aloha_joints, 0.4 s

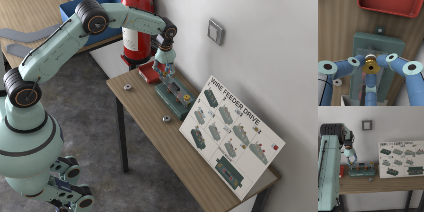R joints 0 41 73 0 57 17, 594 3 123, 0 0 -100, 96 -28 0, 20, tips 0 -18 146, 16 9 146, -16 9 146. Torso joints 269. Base. Camera -75 -1178 1361, 32 60 -73, 88 -47 1
[-0.007, 0.717, 1.280, -0.006, 0.997, 0.298, 0.14, 0.000, -0.018, 0.146, 0.016, 0.009, 0.146, -0.016, 0.009, 0.146, 0.269, 0.000, 0.000, 0.000]

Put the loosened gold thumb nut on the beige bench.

[-0.007, 0.713, 1.282, -0.005, 0.997, -0.649, 0.04, 0.000, -0.002, 0.138, -0.004, -0.003, 0.135, 0.003, -0.001, 0.134, 0.269, 0.000, 0.000, 0.000]
